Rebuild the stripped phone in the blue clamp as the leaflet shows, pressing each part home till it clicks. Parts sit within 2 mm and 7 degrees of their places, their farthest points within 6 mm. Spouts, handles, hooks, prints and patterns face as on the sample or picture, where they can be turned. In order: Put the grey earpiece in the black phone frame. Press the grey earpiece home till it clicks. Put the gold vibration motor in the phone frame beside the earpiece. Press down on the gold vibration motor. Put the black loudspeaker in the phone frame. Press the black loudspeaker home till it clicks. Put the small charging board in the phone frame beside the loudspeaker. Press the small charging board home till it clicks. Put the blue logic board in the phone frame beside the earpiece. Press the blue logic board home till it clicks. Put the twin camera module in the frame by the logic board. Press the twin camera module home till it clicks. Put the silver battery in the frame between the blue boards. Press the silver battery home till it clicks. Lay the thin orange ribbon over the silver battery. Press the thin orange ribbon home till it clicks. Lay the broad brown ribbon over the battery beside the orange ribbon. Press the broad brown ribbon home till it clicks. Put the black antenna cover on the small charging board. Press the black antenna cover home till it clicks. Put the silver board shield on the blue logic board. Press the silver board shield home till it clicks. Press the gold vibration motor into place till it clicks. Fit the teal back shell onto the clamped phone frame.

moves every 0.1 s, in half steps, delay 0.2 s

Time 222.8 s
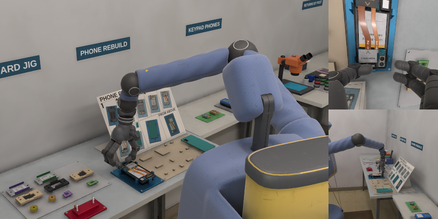C524 R459722621488599488429483432046t500465659i515533660m485533660e575606625

hold
R498498495
R495498496
R495500496
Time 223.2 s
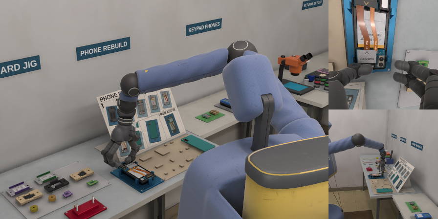C524 R458722621488599488429483432045t500465659i515533660m485533660e575606625

hold
R498500495
R496500494
R496500494
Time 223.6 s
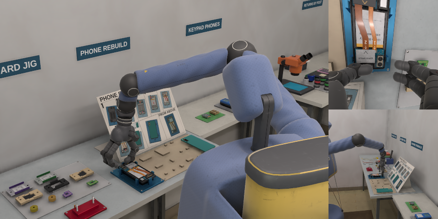C524 R458722621488599488429483432045t500465659i515533660m485533660e574606624

hold
R498500495
R496500494
Rt500499500
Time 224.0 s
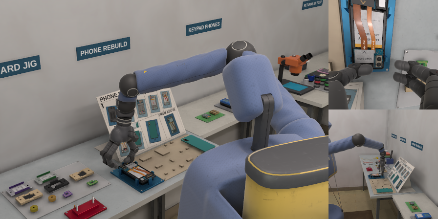C524 R457722620488599488429483432045t500466659i515533660m485533660e574607624

R497500497
R497500497t500498500
R497498497
R499496497
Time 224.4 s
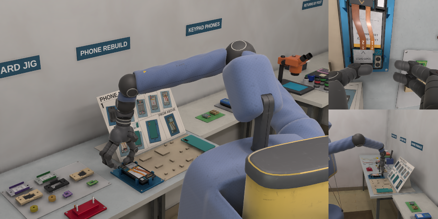C524 R457722620488599488429483432045t500465658i515533660m485533660e573607624

R499494497e498498499
R499490497e501494498
R500488496t500501500
hold
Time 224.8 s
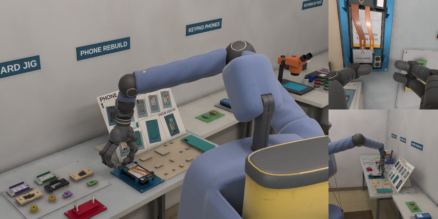C524 R457722620488599488429483432047t500464658i515533660m485533660e573606624

hold
hold
R502496505503492497500t500507500i500492500m500492500
R508496512507484494500t500511500i500489500m500488500
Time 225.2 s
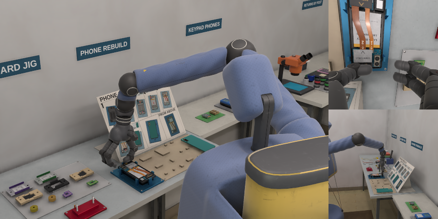C524 R457721619488599488429483432046t500465658i515533660m485533660e573605624

R511496515509478493500t500511500i500489500m500488500
R512498518510472491500t500510500i500489500m500489500
R514498519512472492500t500508500i500496500m500495500
R512500518512474492500t500505500i500496500m500496500
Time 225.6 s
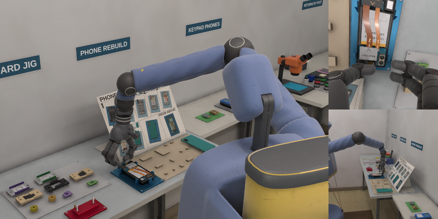C524 R459721622493599491438489422025t500475658i515523660m485523660e569600620

R512506513511478494500t500496500i500499500
R507508509509484495500t500499500i500498500
R505504504505492498500i500499500e486494492
Rt500504498i500498499m500497499
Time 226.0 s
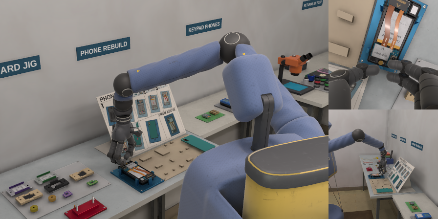C524 R462722626499600498453498412017t500479659i515518660m485518660e565597617

Rt500501499i500499500m500499500
R499500497500500500500t500503499i500498500m500498499
R498500499500502500500t500500501i500500501m500500501
R500498500500510500500t500502501i500498501m500499501
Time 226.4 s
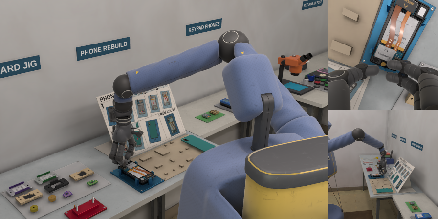C524 R462722627500600500455500411014t500481658i515517659m485516660e565595616

R501498498498522499500t500501500i500499500m500499500
R501498498497530501500t500504499i500497499m500497499
R500498500499534502500t500501500i500499500m500499500
R502498501499536502500t500502499i500498499m500498499
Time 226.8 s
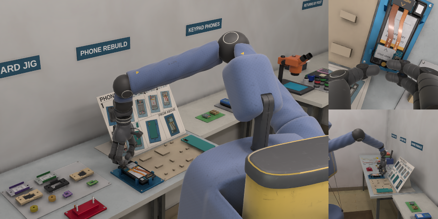C524 R462723627500600499448499414011t500482658i515516660m485515660e565597617

R501498498497538501500t500500501i500500501m500501501
R501498498497538501500m500501500e508520512
R500498500499536502500
R501498498499536502500
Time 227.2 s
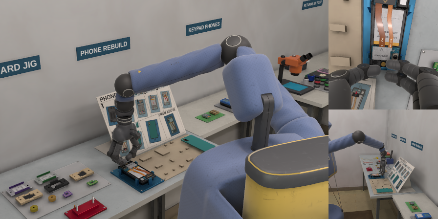C524 R462723628498600498427497432008t500484658i515514660m485514660e568601620

R501498498498536504500
R500500500498536504500
R502498501499536502500e509516510
R500498500499532502500
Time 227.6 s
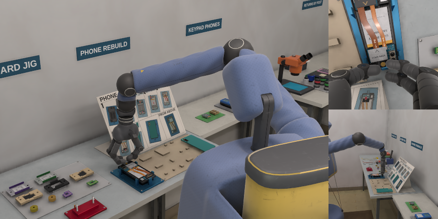C524 R463723628496600498411495455009t500484659i515515660m485515660e571605623

R499498497499526502500
R501500498499516502500
R501498498
hold
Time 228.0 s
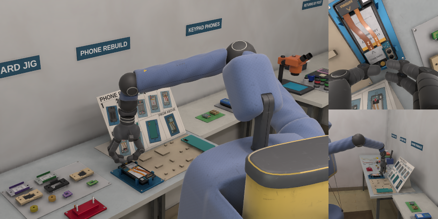C524 R463723628494600498403493478009t500484659i515515660m485515660e574607625

hold
R499500497
R499504497
R499506497
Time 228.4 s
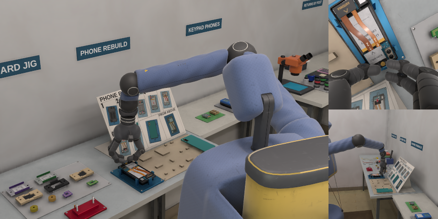C524 R463723628493600498402493480009t500484659i515515660m485515660e575608625

R499504497
hold
hold
hold
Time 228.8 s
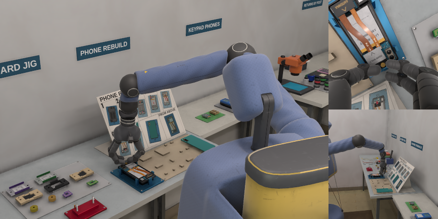C524 R463724628493600498402493480009t500484659i515515660m485515660e574609626

R499500497t500504500i500495500m500496500
Rt500505500m500495500
Rt500505500i500495500
Rt500499500i500499500m500495500
Rt500500499i500498499m500500499
Rt500502498i500497498m500500499
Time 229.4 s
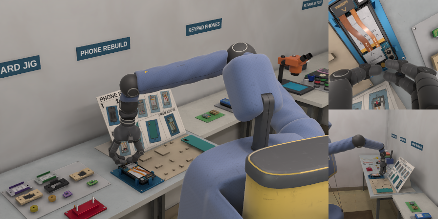C524 R463724628493600498402493480002t500486660i515512661m485510660e574609626

hold
hold
R501494498
R501488498
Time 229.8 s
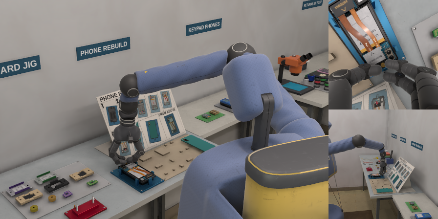C524 R463724628493600498402493480003t500486659i515512660m485510659e574609626

R507490505
R513494510501502498500
R518498514501504498500
R514498512502504501500e512500503
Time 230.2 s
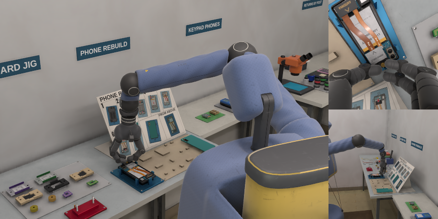C524 R464723629493600498402493480003t500486659i515512660m485510659e575608626

R508498507502504501500
R502496501
R499498497
hold
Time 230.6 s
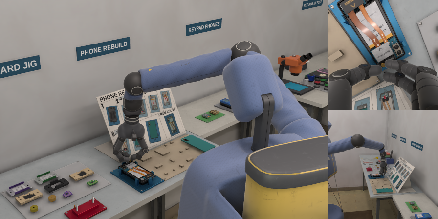C524 R467723632493600499402493483003t500486659i515512660m485510659e578608626

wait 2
R499500497500502496500
R499502497500502494500
R499504497
R501506498502502496500
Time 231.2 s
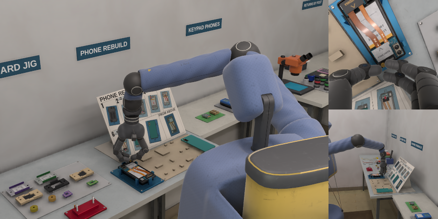C524 R467723632494600499401494484003t500486659i515512660m485510659e577608626

hold
hold
hold
R499498497
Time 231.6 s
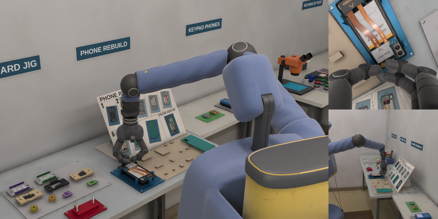C524 R467725632497600499401497485003t500486659i515512660m485510659e574608625

Rt500502499i500498499
Rt500501500i500499500
Rt500499500i500501500m500501500
Rt500497500i500502500m500503500
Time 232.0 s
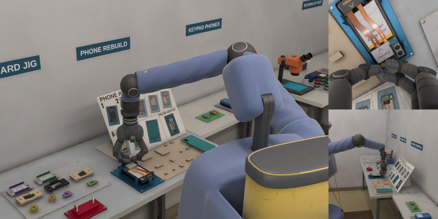C524 R467725632497600500401497485003t500486659i515512660m485510659e574608625

Rt500496500i500504500m500504500
Rm500504501
Rm500503501
Rt500499500
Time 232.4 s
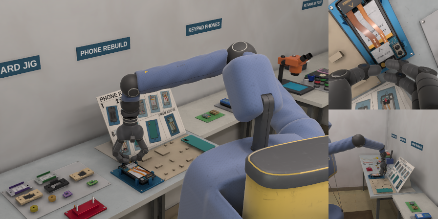C524 R467725632497600500401497485007t500484659i515514661m485512659e574608625

hold
Rm500501500
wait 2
R498492499500496500500t500498500i500502500m500502500
R500486500500490500500t500497500
R501488503502480496500t500499500
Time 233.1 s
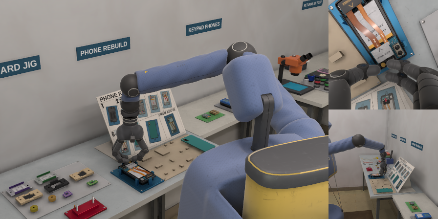C524 R467725632497600499401497485011t500482659i515516661m485515660e574608625

R500494504500472494500
R500498504500468494500i500500499
R500498504502466494500e479486487
R502496505504466495500
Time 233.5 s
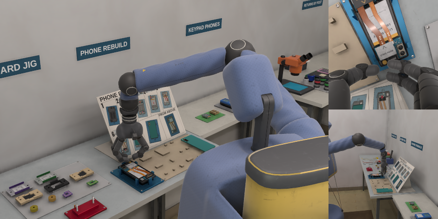C524 R467723633500600499405500468014t500481659i515518661m485517660e572605624

R502496505504468495500
R503502503502470494500
R501506503502474496500e483492489
R499510502503484499500
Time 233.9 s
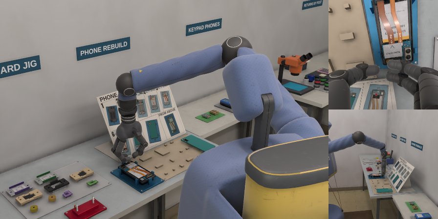C524 R468723634503600502416504446014t500481659i515518660m485517660e569602621

R500514500503494499500
R499518497
R501522498i500501502
R503524499i500501504
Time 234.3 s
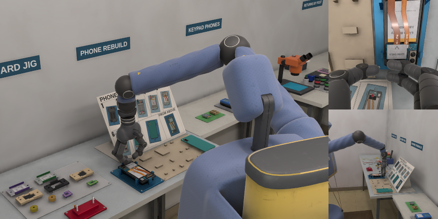C524 R468726635504600503422505437014t500481659i515517657m485517660e566601619

R504528500i500502506
Ri500502507
hold
R506524502i500503509
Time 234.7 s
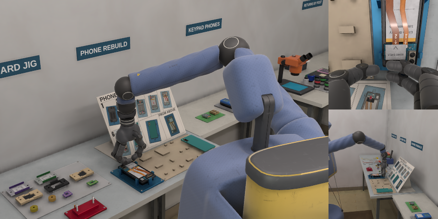C524 R467727635504600502422504437013t500481659i515515654m485517660e566602620

Ri500504510
R506522502i500504511
R506514502i500505512
R506502502t500495500i500513513m500505500
R506482500t500486501i500523512m500514500
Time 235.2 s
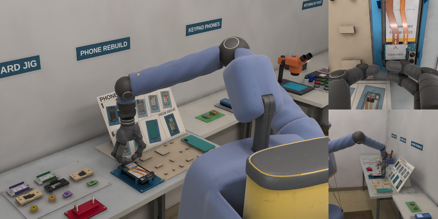C524 R467726635504600502422504437013t500481659i515515655m485517660e566602620

R503466499t500485500i500529509m500516500
R500462496i500529505
R500468496i500510497
R500480496i500495494
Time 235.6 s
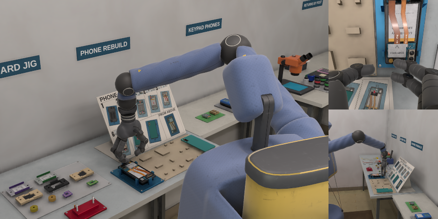C524 R468720635504600503422505437047t500467659i515541667m485531660e568598619

Ri500489494
Ri500492496
hold
R501496498i500498499
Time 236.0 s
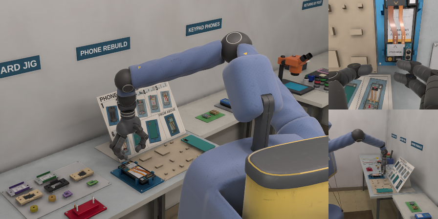C524 R468718635505600503422506437047t500465659i515535661m485534660e568597618

R506490502
R518486509e514492502
R540488525499498502500e537492511
R563494541t500497503i500505506m500505506e559496520
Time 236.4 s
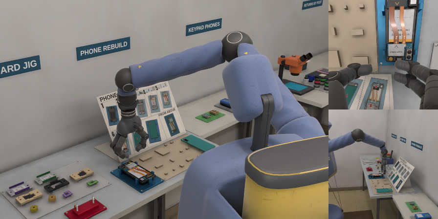C524 R469717636505600503422506437046t500465659i515534660m485534660e568597618

R581498550497498501500t500494510i500504508m500504508e573500523
R587498552497498501500t500494509i500504507e578502521
R586496554499498502500i500504506m500504506e577502518
R586496554500496500500t500498502e576502516
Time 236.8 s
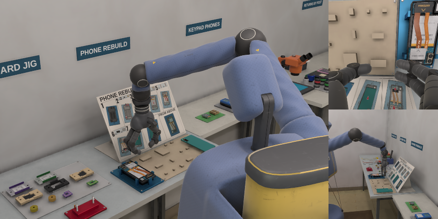C524 R484716645503600502423504436055t500461665i515538666m485538666e581594621

R588496555500496500500t500495503i500502502e576502514
R587498553t500498501e571504512
R587498553500498500500t500500499e568504508
R586498554497498501500t500502499e567506506
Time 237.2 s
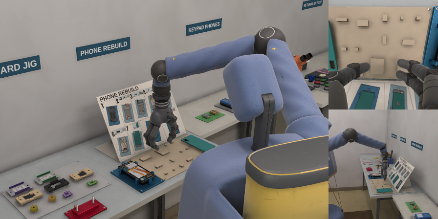C524 R503716658502600502425503434063t500456670i515542671m485542671e599594625

R588496555497498501500e565506505
R588496555500496500500e561506503
R586496554e560506501
R584500554500498500500e554510500
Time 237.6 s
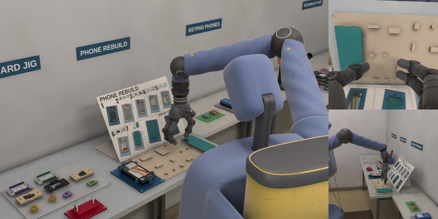C524 R523716670501600500426501433062t500457669i515541671m485542671e615594626

R569516543e541518506
R554532533500498500500e537540515
R527534518e524552521
R511528505e510542517
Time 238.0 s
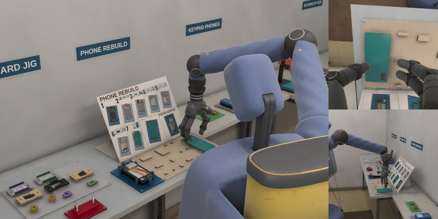C524 R541720682500600499427500431062t500457670i515541671m485542671e630598627

R501512498
R497500497
hold
hold
